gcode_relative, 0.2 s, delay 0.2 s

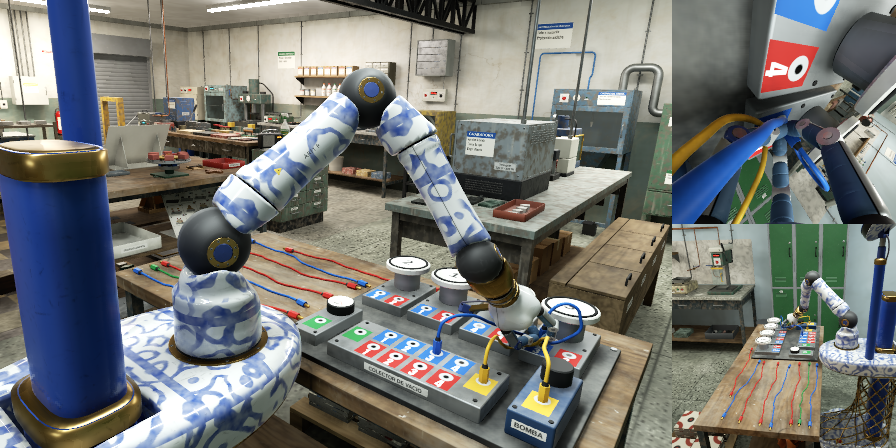R 522 -368 919, 65 -24 -72, 69 -21 69, 3, tips 0 -3 143, 5 6 146, -17 3 146. Base. Camera -373 -605 1363, 74 62 -26, 64 -76 3

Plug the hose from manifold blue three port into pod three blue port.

G91 G1 X0.0 Y0.0 Z0.0 A0.0 B0.0 C0.0 S24.1
M100 (thumb) 0.0 -13.6 3.4
M100 (index) 17.5 10.2 5.8
M100 (middle) -12.0 6.9 5.4
